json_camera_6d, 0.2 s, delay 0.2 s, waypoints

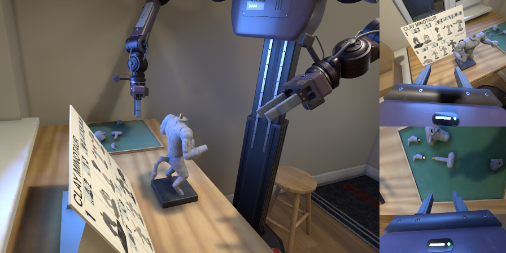R -228 -57 1099, -5 98 18, -33 -19 92, 48. L 170 -29 556, -83 55 9, 1 -15 99, 59. Base. Camera 474, 8 -93 -36
{"right": {"position": [-0.228, -0.057, 1.099], "rotation": [-0.941, 0.018, -0.337, -0.334, -0.190, 0.923], "gripper": 0.048}, "left": {"position": [0.170, -0.029, 0.556], "rotation": [-0.561, -0.820, -0.114, 0.013, -0.147, 0.989], "gripper": 0.059}, "base": [0.000, 0.000, 0.000]}

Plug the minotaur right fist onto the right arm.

{"right": {"position": [-0.258, -0.068, 1.148], "rotation": [-0.935, -0.235, -0.264, -0.184, -0.312, 0.932], "gripper": 0.047}, "left": {"position": [0.170, -0.029, 0.557], "rotation": [-0.565, -0.817, -0.118, 0.013, -0.152, 0.988], "gripper": 0.059}, "base": [0.000, 0.000, 0.000]}
